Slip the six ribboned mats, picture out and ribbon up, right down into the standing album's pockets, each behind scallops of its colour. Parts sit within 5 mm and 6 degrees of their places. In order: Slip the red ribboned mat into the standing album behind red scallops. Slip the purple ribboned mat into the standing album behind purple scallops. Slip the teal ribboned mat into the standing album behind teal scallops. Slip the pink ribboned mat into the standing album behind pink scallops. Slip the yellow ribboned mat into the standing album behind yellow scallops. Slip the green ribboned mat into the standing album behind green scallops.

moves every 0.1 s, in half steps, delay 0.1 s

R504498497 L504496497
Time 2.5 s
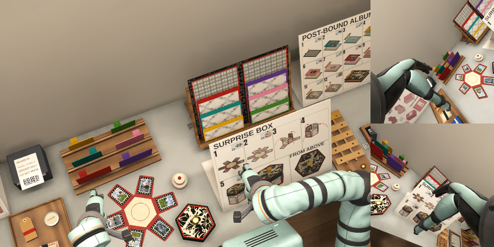C566 R540819346500600500478500598080t513490603i518589604m503590605e611804342 L446812326500600500521500402081t513510603i518411604m503410605e438822256

R502498500 L504498497
R502500500e499500506 L502500500e494498501
Re501496508 Le491494498
Re502494510 Le489492494
Re502492512 Le487490494
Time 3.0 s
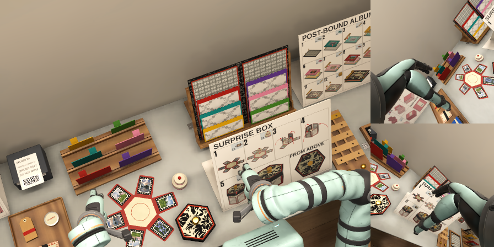C566 R540819346500600500478500598080t513490603i518589604m503590605e611803342 L445812326500600500522500402081t513510603i518411604m503410605e437822255

Re502490512 Le484488493
R502500500e504488511 Le484486489
Re504486511 Le484484489
Re504484511 L504500497e484482489
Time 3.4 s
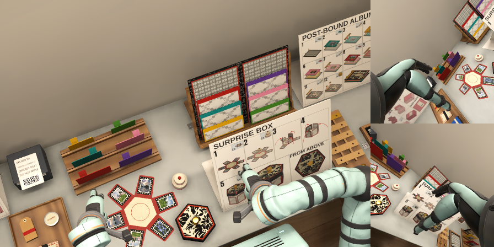C566 R540819346500600500478500598080t513490603i518589604m503590605e612800344 L446812326500600500522500402081t513510603i518411604m503410605e434819253

Re506484509 Le485482487
Re505484507 Le488482488
Re505486507 Le488482490
Re505484505 Le490480488
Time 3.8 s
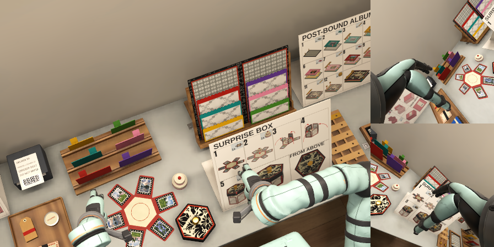C566 R540819346500600500478500598080t513490603i518589604m503590605e613795345 L446812326500600500522500402081t513510603i518411604m503410605e430814250

R504498499e505484503 Le491480487
Re505486503 Le492482489
Re503488504 L504496497e492482489
R502496500e502488502 Le494484491
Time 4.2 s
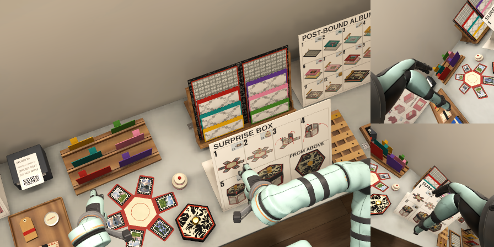C566 R540819346500600500478500598080t513490603i518589604m503590605e614791346 L446812326500600500522500402081t513510603i518411604m503410605e428810247

Re502490500 L502496498e497488493
R504496497e502494500 L501496496e497490494
Re500494500
L504494497
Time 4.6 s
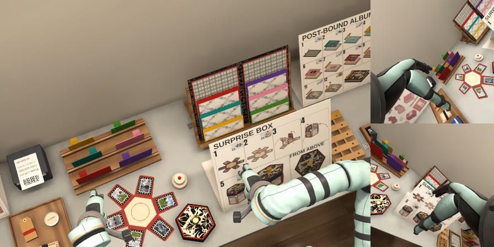C566 R540819346500600500478500598080t513490603i518589604m503590605e615789346 L446812326500600500522500402081t513510603i518411604m503410605e428809246

hold
hold
hold
hold
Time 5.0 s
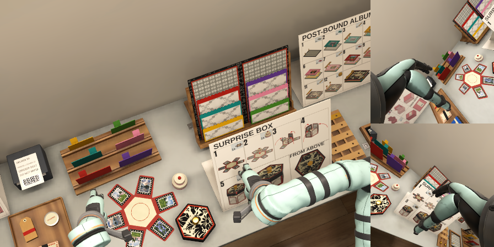C566 R540819346500600500478500598080t513490603i518589604m503590605e615789346 L446812326500600500522500402081t513510603i518411604m503410605e428808246

hold
B505499507
B517498523
B530497540
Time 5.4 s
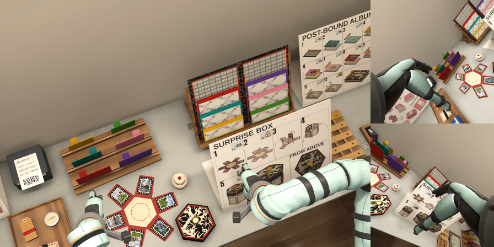C566 R537818346500600500475500597080t513490603i518589604m503590605e611789351 L443811324500600501525501403081t513510603i518411604m503410605e427808245

B537497549
B536497549
B529497539
B516498521
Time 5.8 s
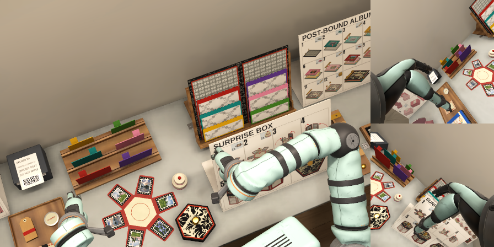C566 R521820360501600499463501593080t513490603i518589604m503590605e598789367 L431813325500600499537499407081t513510603i518411604m503410605e427808242

hold
hold
hold
hold
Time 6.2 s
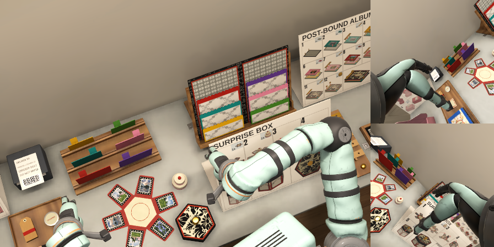C566 R520818357500600500461500592080t513490603i518589604m503590605e593788372 L431811321500600501539501408081t513510603i518411604m503410605e427808241

hold
hold
hold
hold
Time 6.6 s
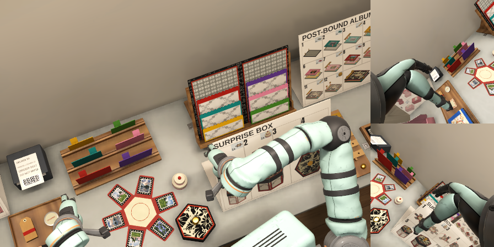C566 R519819360500600499461501592080t513490603i518589604m503590605e593789373 L430812324500600500539500408081t513510603i518411604m503410605e427808241

hold
hold
hold
Ri501500500
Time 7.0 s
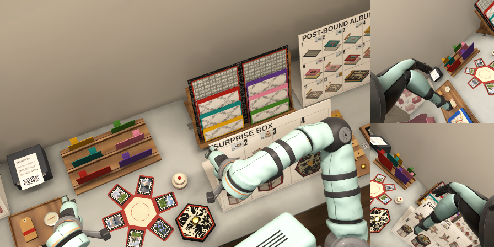C566 R519818359500600500461500592080t513490603i518589604m503590605e593789373 L430811323500600500539500408081t513510603i518411604m503410605e427808241

Rm501500500
Ri502500500m502500500
hold
hold
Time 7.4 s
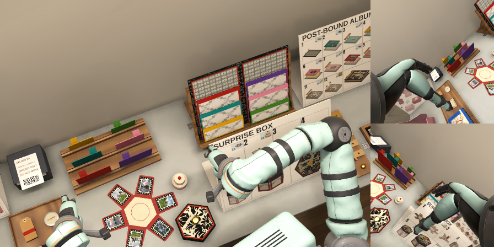C566 R519819359500600500461500592080t513490603i519589604m505590605e593789373 L430812323500600500539500408081t513510603i518411604m503410605e427808241

hold
hold
hold
hold
Li501500500
Lm501500500
Li502500500m502500500
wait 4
R518502497492500500500t500501500i500497501m500499500 L501514506505500505500t500499500i500503501m500501500
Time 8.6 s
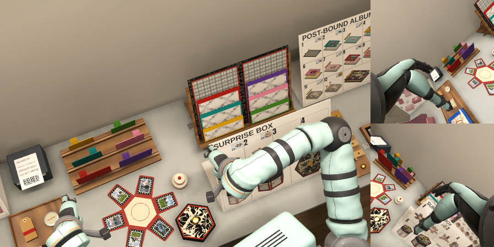C566 R519819359500600500461500592080t513490603i520589604m505590605e593789373 L430812323500600500539500408081t513510603i520411604m505410605e427808241

R532506498482500499500t500506501i500491501m500493500 L497532517512502510500t500494501i500509501m500507500
R542512504473498499500t500511501i500486501m500488500 L495550527517502515500t500489501i500514501m500512500
R546518508467498498500t500515501i500488500m500488500 L495562536520502519500t500485501i500512500m500512500
R549520509463500499500t500513500i500490500m500488500 L495566540522502518500t500487500i500510500m500512500
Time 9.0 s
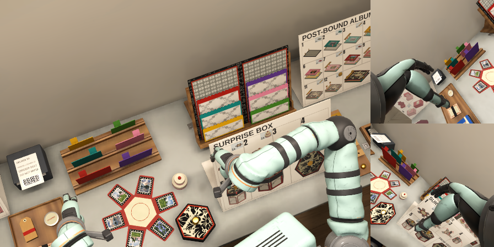C566 R526821359501599484461515591069t513498604i520577606m505581605e601796377 L428821328491599510537512408069t513502604i520423606m505419605e423824244

R551520509463498499500t500512500i500489500m500488500 L496568542520502519500t500488500i500511500m500512500e493608530
R551522509463498497500t500512500i500489500m500488500 L498568543518502519500t500488500i500511500m500512500
R551522509463498497500t500512500i500489500m500488500 L503568548518500519500t500488500i500511500m500512500
R550520507465498497500t500504500i500498500m500498500 L506566552516500519500t500496500i500502500m500502500
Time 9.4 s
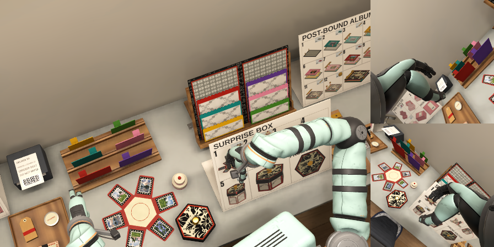C566 R535826360502592460460537584043t513511605i520566606m505568605e610805380 L426834337480595523533529410044t513489605i520434606m505432605e422841249

R550522507465498497500t501517496i499492498m500492498e542552504 L508566555512500518500t501483496i499508498m500508498e520582541
R551524509463500497500t500502500i500497500m500496500 L514564561507498515500t500498500i500503500m500504500e522570553
R549524509463500497500i500498500m500499500 L521560567503496514500t500498500i500503500m500502500e520554563
R546520508463498497500t501513496i500492498m500493498 L526554574496494511500t501486496i500509498m500508498e521540579
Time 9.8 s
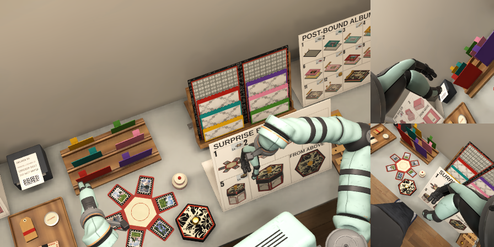C566 R547831361504575434460562568023t513523604i519558605m505559605e623818380 L428851352467589531530541414023t513477604i519442605m505441605e427861261

R544516508463498497500t500499500i501500500m500499500 L533548579491492508500t500501500i501500500m500501500
R540512509464498495500t501509498i500495499m500495499 L538542580487490507500
R536508505464498495500t499492502i500504501m500502501 L539540578483488505500t499509502i500495501
R531502504464500495500 L532542573485490505500
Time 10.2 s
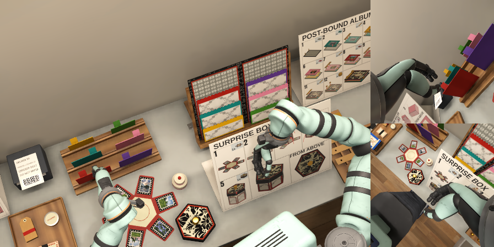C566 R555834363506556418461578550017t513526603i520555605m505557604e629823379 L434861367461589523532537413019t513475603i520444605m505443605e431865277

R527498505464500495500 L522546561489492504500
R523492504464500493500 L507540537492496501500
R519488503464500493500 L495530517496498501500
R515482501464500493500 L493514503
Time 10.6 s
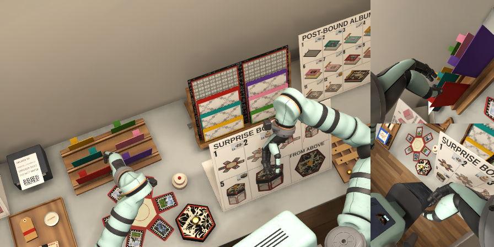C566 R562833364508531405465590526024t512521604i520558605m505558605e632826378 L439871381457590512536529412025t513479604i520442605m505442605e439868292

R511480502464500493500
R509476502466500492500
R509474502466498490500
R505470503464498491500
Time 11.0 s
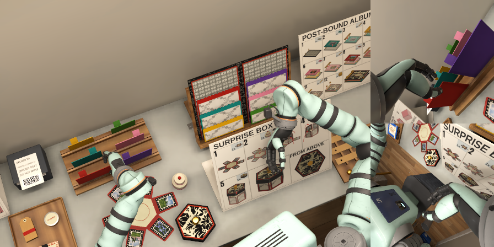C566 R564828365509500400471596498025t512520604i520558605m505558605e631828378 L438873381457589511537529412025t513480604i520442605m505442605e439868292

R498464502464500491500e479514508
R496460501465500488500
R494458499465500488500
R492454500465500488500
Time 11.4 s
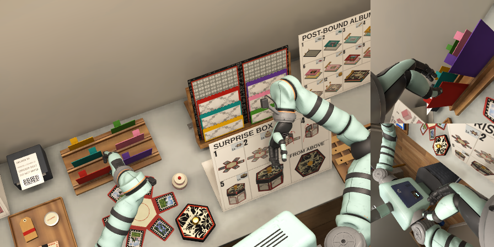C566 R564819367508472404479593471025t512520604i520558605m505558605e627830380 L438873381457590511537529412025t513480604i520442605m505442605e439868292

R491450498465500488500
R487446498465500488500
R484444499465500488500
R482440499465500486500
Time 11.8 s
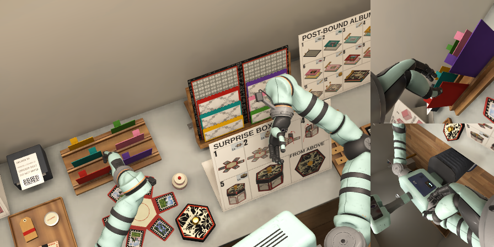C566 R562809368505451413486586450025t512520604i520558605m505558605e624833380 L438873381457590511537529412025t513480604i520442605m505442605e439868292

R479436498465500486500
R477434498465500486500e490482502
R477432496465500486500e494474501
R477432496465500486500e496472501
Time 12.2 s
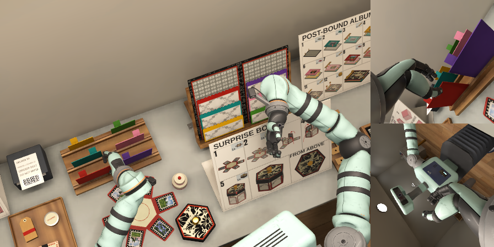C566 R556793369498427432496568427025t512520604i520558605m505558605e621829381 L438873381457590511537529412025t513480604i520442605m505442605e439868292

R477434496464498484500
R475434497466498484500
R475434497466498484500
R477436494466498484500
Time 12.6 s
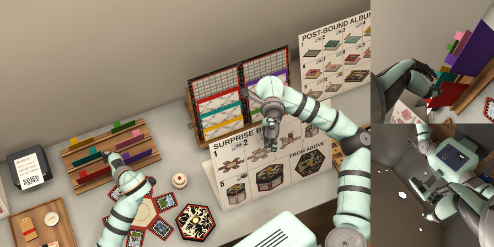C566 R551780369492414450503550414025t512520604i520558605m505558605e620824381 L438873381457590511537529412025t513480604i520442605m505442605e439868292

R477438494466498484500e502470498
R478442494466498484500e505464495
R478444492466496482500e503470495
R478444490468494482500
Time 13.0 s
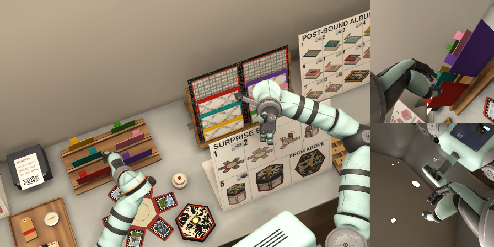C566 R546767370482406472510526404025t512520604i520558605m505558605e621817381 L438873381457590511537529412025t513480604i520442605m505442605e439868292

R478448490468492482500
R478450490468492482500
R477454488468492482500
R479458486470490483500
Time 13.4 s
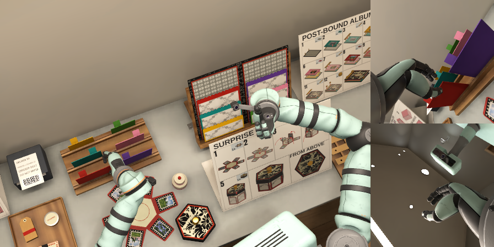C566 R540755369470405494518500402025t512520604i520558605m505558605e621812380 L438873381457590511537529412025t513480604i520442605m505442605e439868292

R481460485470488483500e499472494
R481466485470488483500
R481472485472486483500
R485478487477486484500
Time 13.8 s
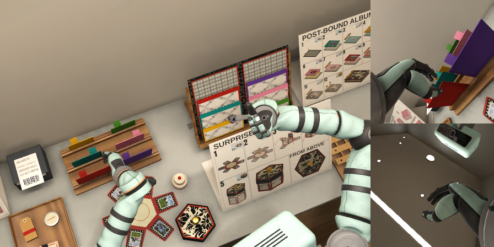C566 R534746367456411514526472407025t512520604i520558605m505558605e620805378 L438873381457590511537529412025t513480604i520442605m505442605e439868292

R490486488482490489500
R494492491491494494500
R499496496498498498500
hold
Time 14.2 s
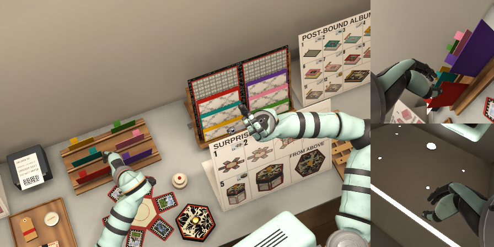C566 R531744366448417520529460413025t512520604i520558605m505558605e620804378 L438873381457590511537529412025t513480604i520442605m505442605e439868292

hold
hold
R503496495
hold
L504494497
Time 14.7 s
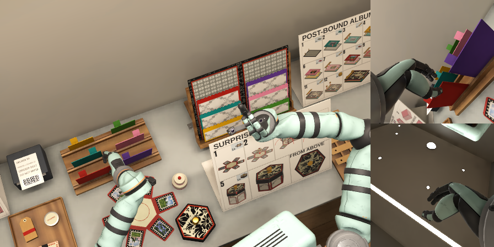C566 R531744366448417521529460413025t512520604i520558605m505558605e620804378 L438873381457590511537529412025t513480604i520442605m505442605e439868292

hold
hold
hold
L494506499t500495500i500504500m500504500
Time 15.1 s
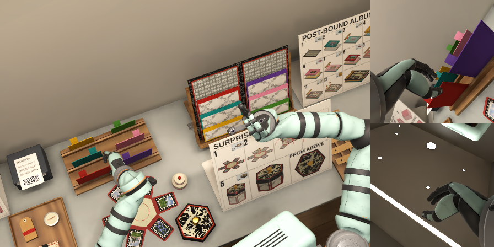C566 R532744366449417521529460413025t512520604i520558605m505558605e620804378 L438873381457590511537529412025t513480604i520442605m505442605e439868292

L486518501500502500500
L484524501i500504500m500504500
L486524501t500496500i500504500m500504500
L488520500i500504500m500504500
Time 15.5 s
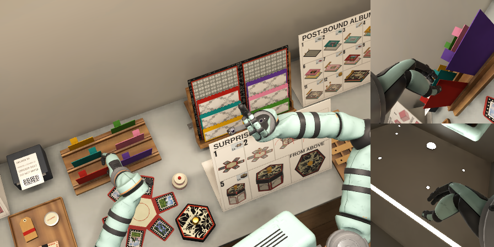C566 R531744366448417521529460413025t512520604i520558605m505558605e620804378 L435878382457590512536529411017t513475604i520446605m505446605e438868290

L492516501t500497500i500504500m500504500
L496508501t500496500i500505500m500505500
Li500505500m500505500
Lt500496500i500505500m500505500
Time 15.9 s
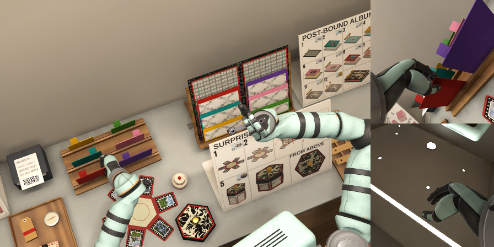C566 R531744366449417521529460413025t512520604i520558605m505558605e620804378 L434881383457590512536529411008t513471604i520451605m505451605e438869289

Lt500496500i500505500m500505500
Lt500496500i500505500m500505500
Lt500496500m500502500
Lt500499499i500502499m500501499
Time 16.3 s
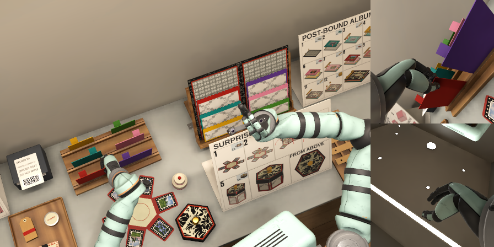C566 R532744366449417521529460413025t512520604i520558605m505558605e620804378 L434881383457590512536529411000t513468605i520456606m506456606e438869289

Lt500495498i499503498m500503498
Lt501491496i498505497m499505497
Lt501490496
L503494495i499506498
R500492492495498497500 L505476493t501491497
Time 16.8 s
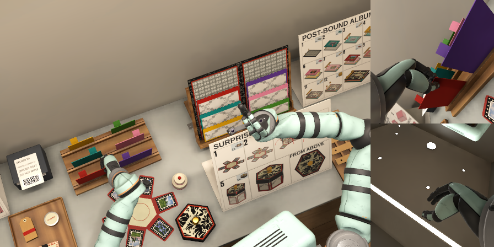C566 R531744366448417521529460413025t512520604i520558605m505558605e620804378 L434881383457590512536529411000t513466604i520456605m505456605e438869289

R498486488490496492500 L506456491m500505497e493482507
R491482485483492485500 L510442486i498506498
R483482487478490480500 L513436483500504500500
R480484494475488478500 L529442480500516500500
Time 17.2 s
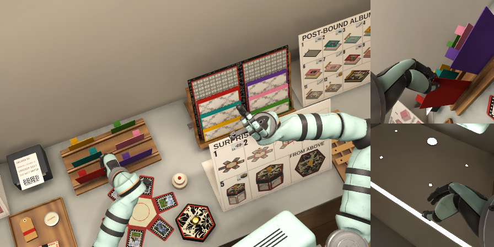C566 R530742364443422525529452417025t512520604i520558605m505558605e621801377 L435874381457590512536529411000t513466604i521457605m505456605e437866289

R482486501476486480500 L545450479500526500500
R485486505474484481500e506476489 L553462480500530500500
R489486508474482481500 L555470479500532500500
R492486510474482482500 L557474477498534500500
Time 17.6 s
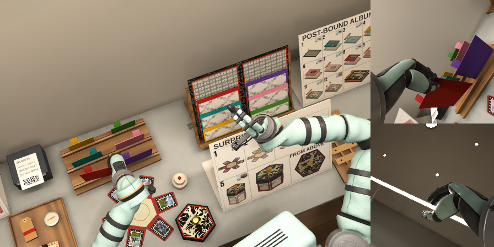C566 R525740365428438531528433432025t512520604i520558605m505558605e622796375 L443863377460589519521529407000t513467604i520457605m505456605e434864288

R492486512475482484500 L557476479498536500500
R492488514475482484500 L555476481500536498500
R492488514475482484500 L555476481500534498500
R495488515473482485500 L557476481500534498500
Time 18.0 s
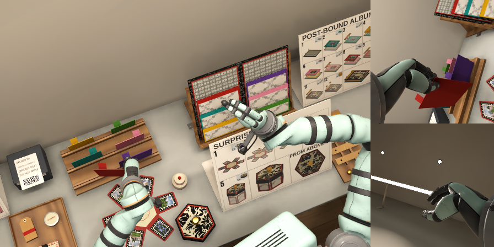C566 R522738368417454531527418450025t512520604i520558605m505558605e624793373 L455858373466589529495529404000t513467604i520457605m505456605e432861285

R495488515475482484500 L557476481500534500500
R495492515474482482500 L557476481500534500500
R495498515476482480500 L556476483500534498500
R495504515478482480500 L548478487500532498500
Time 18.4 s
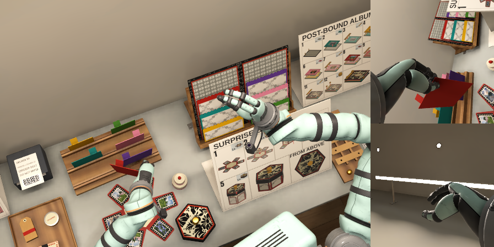C566 R520737372408471526522407472025t512520604i520558605m505558605e626790371 L468854369474589536471529409000t513467604i520457605m505456605e431859285

R493512516479482477500 L541484488500526498500
R493520516481482475500 L529488492500516498500
R494526513485482474500 L519490494500512500500
R494534511489482472500 L523488494500514500500
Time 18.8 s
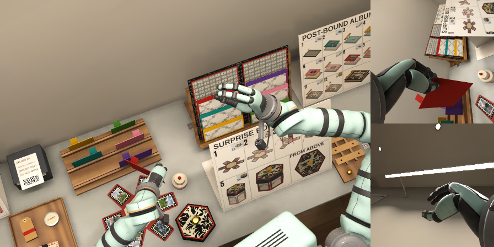C566 R518741375402491515508401490025t512520604i520558605m505558605e628790370 L477850367482590540455529415000t513467604i520457605m505456605e431857287

R492544512490482471500 L533484492500520500500
R489552506494482469500 L544480487500526500500e508500521
R489556508496484468500 L552478486500532500500
R495562515496486468500 L557476487500534500500
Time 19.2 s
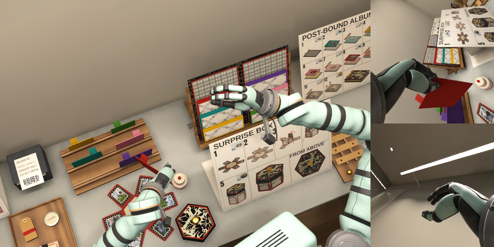C566 R515753377401517500483402496025t512520604i520558605m505558605e624807378 L486847365489590543440529425000t513467604i520457605m505456605e432856291

R496568513500486469500 L556474485500534498500
R496570503504484469500 L556474483500534498500
R495572497506482468500 L556474483500536500500
R493576497508482468500 L554474484500534500500
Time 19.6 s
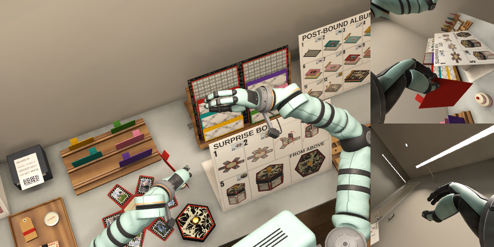C566 R514768380408537491463407494025t512520604i520558605m505558605e618820381 L497843363499590544425528440000t513467604i520457605m505456605e433853295

R492578501508484468500 L548476487500530498500e521498535
R491578504508484468500 L537482491500522498500
R492578501510484468500 L525488493500516500500
R492578500510486468500 L513492493
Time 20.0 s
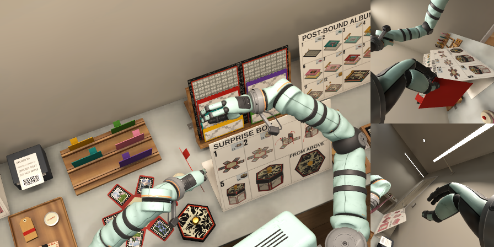C566 R513789381423561481442421481025t512520604i520558605m505558605e614826382 L508838360509590543413528459000t513467604i520457605m505456605e437851303

R492578500508486468500
R492578500508484468500 Lm499504499
R490578500508484468500
R488578500509488470500
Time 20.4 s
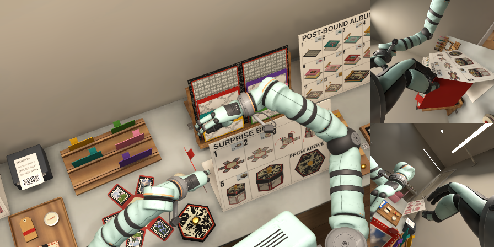C566 R511808381442579478428438469025t512520604i520558605m505558605e610827383 L509838360510590543412528461000t513466604i520457605m505456605e437851303

R485574497508490476500
R484556491504494487500
R484538489
R490520492e496506501
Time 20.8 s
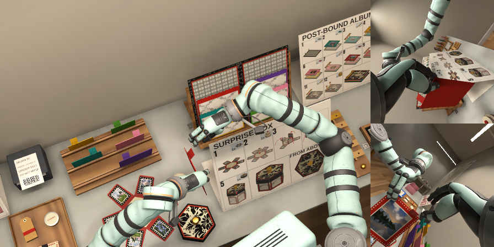C566 R508822381455586478422450462025t512520604i520558605m505558605e606830383 L509838360510590543412528461000t513466604i520457605m505456606e437851303

Re500498500
hold
hold
hold
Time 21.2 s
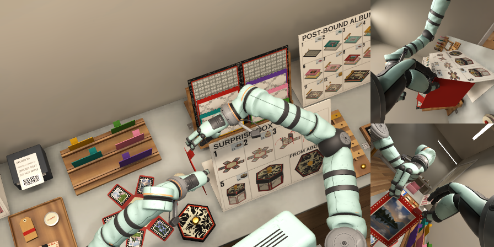C566 R507825380455587478422450462025t512520604i520558605m505558605e606830383 L509838360510590543412528461000t513466604i520457605m505456606e437851303

hold
R502496498
R502494498
Lm500505497
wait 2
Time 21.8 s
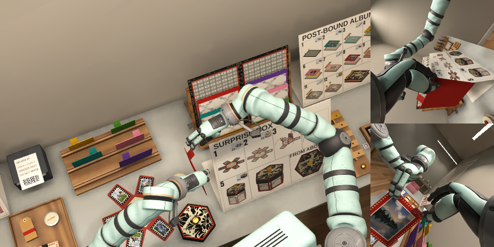C566 R507824380455587478422450462025t512520604i520558605m505558605e606830383 L509838360510590543412528461000t513466604i520457605m505456606e437851303

R499510494496502501500t500505500i500496500m500496500
R494522491492502501500
R492528491492502501500t500505500i500496500m500496500
R490530492494502501500t500504500i500496500m500496500
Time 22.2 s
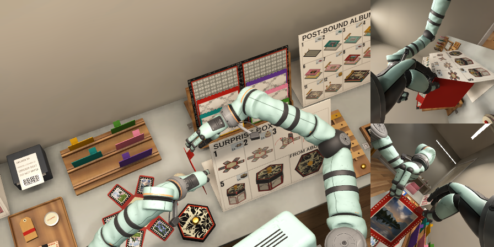C566 R506827379455586476422449464019t512524604i520555605m505555605e606832383 L509838360510590543412528461000t513467604i520457605m505457605e437851303

R490524490t500504500i500496500m500496500
R490518492t500504500i500496500m500496500
R495508495t500504500i500496500m500496500
Rt500504500i500496500m500496500
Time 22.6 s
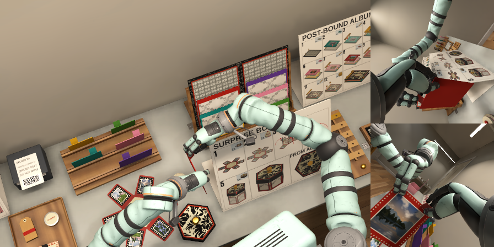C566 R504833378454585474422447466010t513528604i520551605m505551605e606837382 L509838360510590543412528461000t513467604i520457605m505457605e437851303

Rt500504500i500495500m500496500
Rt500504500i500495500m500496500
Rt500504500i500495500m500496500
hold
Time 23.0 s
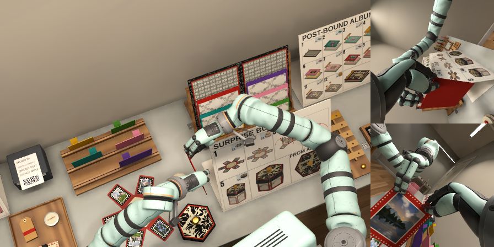C566 R504833378454585474422447466001t513533605i520546605m505546605e605837382 L509838360510590543412528461000t513467604i520457605m505456605e437851303

Rt500504498i499498499m500499499
Rt501508496i499497498m500498498
Rt501511496i499496498m500497498
hold
